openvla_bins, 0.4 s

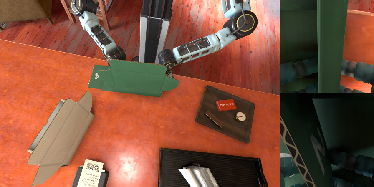R -107 -74 843, -2 39 92, 99 12 -3, 0, tips 18 -6 107, 19 8 107, -19 7 105, -19 -7 105. L 119 -55 830, 2 40 92, 99 9 -7, 3, tips 19 8 106, 19 -11 106, -19 -12 106, -19 7 107. Base. Camera 744, 2 -39 -92

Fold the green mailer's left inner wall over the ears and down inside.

128 128 128 128 128 128 0 128 128 128 128 128 128 128 128 128 128 128 128 128 132 140 130 125 129 0 128 132 132 128 122 134 128 121 134 128 134 134 128 128 128
